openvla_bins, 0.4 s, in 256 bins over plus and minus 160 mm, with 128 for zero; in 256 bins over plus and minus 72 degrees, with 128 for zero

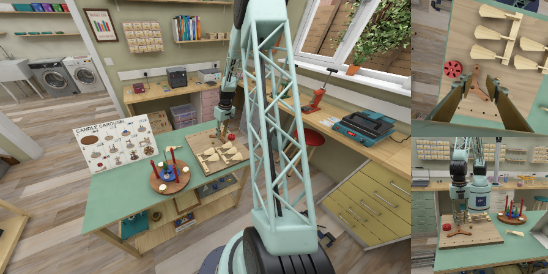R 124 -13 1053, -1 77 64, -86 32 -40, 44. Base. Camera 758, 0 -76 -65

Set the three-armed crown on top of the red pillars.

137 127 133 128 134 133 64 128 128 128
